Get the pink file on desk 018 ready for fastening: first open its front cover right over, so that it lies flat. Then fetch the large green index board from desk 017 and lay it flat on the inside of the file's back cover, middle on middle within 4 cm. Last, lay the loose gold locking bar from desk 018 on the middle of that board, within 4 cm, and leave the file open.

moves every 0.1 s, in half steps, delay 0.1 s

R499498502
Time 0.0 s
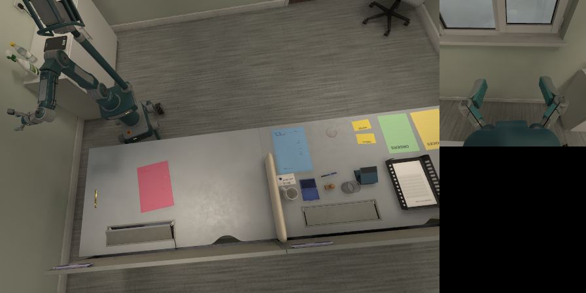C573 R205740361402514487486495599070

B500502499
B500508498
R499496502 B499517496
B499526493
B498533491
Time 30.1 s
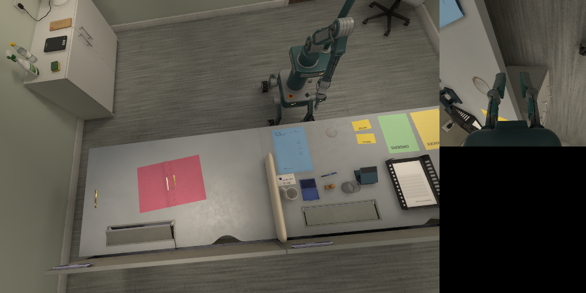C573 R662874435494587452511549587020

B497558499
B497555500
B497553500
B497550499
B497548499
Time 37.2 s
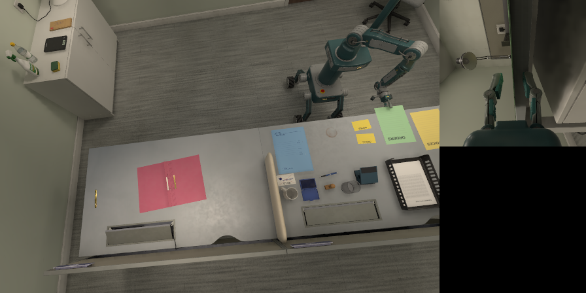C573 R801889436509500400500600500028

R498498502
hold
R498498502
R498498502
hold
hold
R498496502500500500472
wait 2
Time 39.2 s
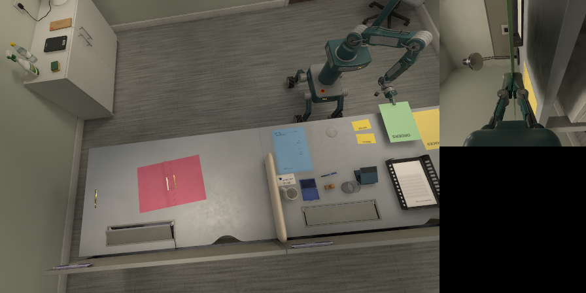C573 R797871435509503400500600503000

R438406484502502500500
R430412482504500500500
R424418480504500500500
R420426480502502500500
R416428480502502500500
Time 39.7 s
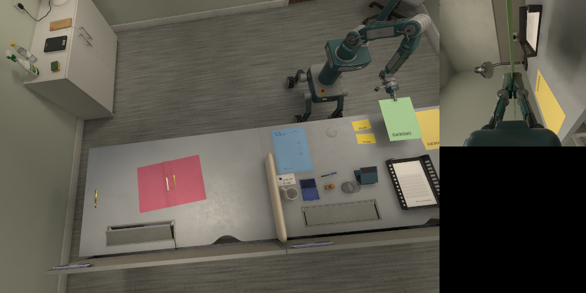C573 R778845430509506401499600506000

R414432478504502500500
R410436478
R408440476504500500500
R408444476504500500500
R406444476504502500500
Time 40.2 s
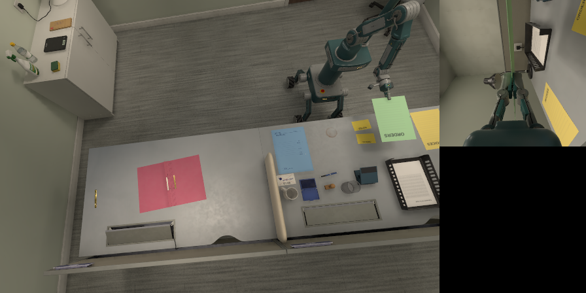C573 R757830424508510401499600510000

R410450480
R442468488
hold
hold
hold
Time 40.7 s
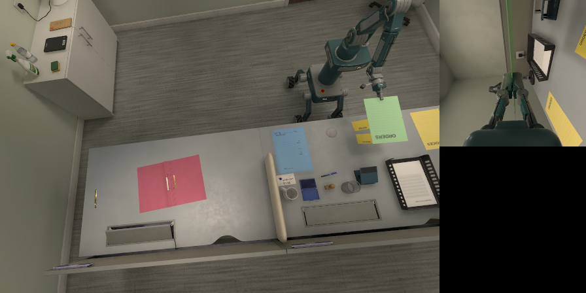C573 R740821419507512401499599512000

hold
hold
hold
R500496502
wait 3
B500499500
B500496500
B501493500
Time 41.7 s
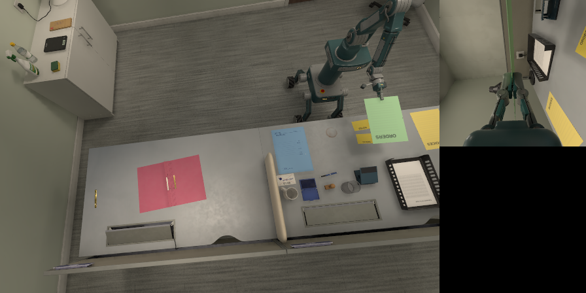C573 R740821419507512401499599512000

B501489500
B502485500
B502481500
B502478499
R496496502 B503475499
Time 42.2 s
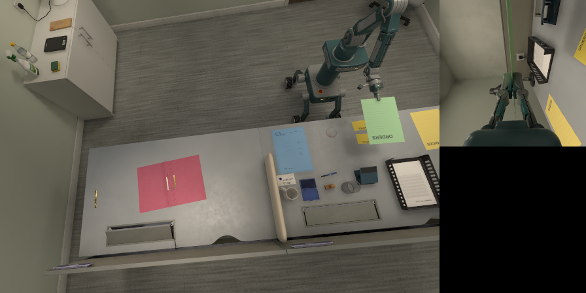C573 R733821418507512401499599512000

B503471500
B504467500
B504464499
B504461499
B504458499
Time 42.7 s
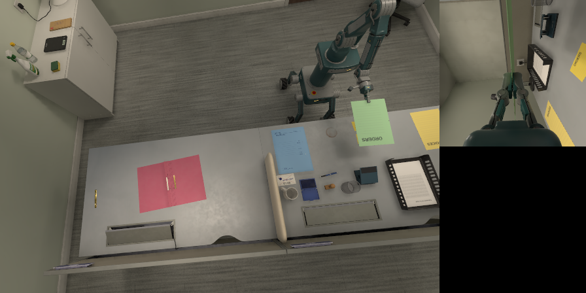C573 R715820414507512401499599512000

B505454499
B505451499
B505449499
B505446499
B506444499
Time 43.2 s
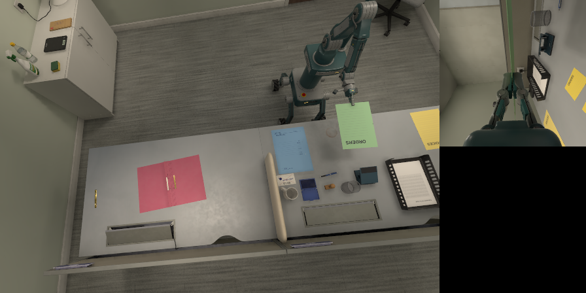C573 R692820410507512401499599512000

B507441499
B507438499
B507436499
B506435499
B507433499
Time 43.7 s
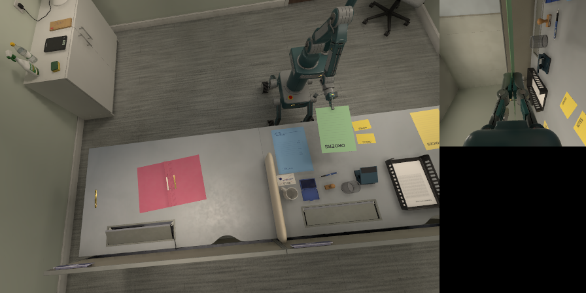C573 R655820404506512401499599512000

B507431499
B508430499
B508428499
B508427499
B507426499
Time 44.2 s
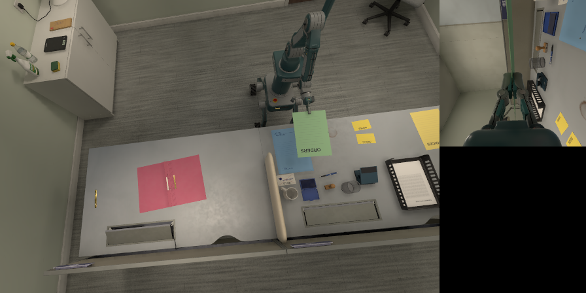C573 R621820398506512401499599512000

B507425498
B508424498
B508424499
B508425499
B508424499
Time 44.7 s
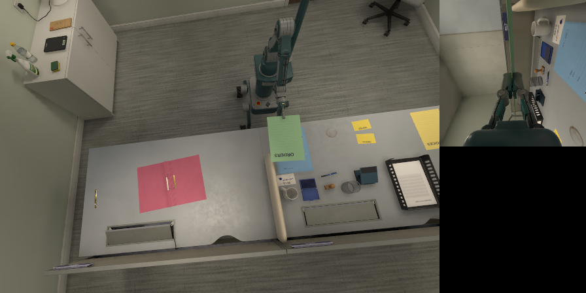C573 R580820392505512401499599512000

B508424499
B508424498
B508425498
B508426499
B508427499
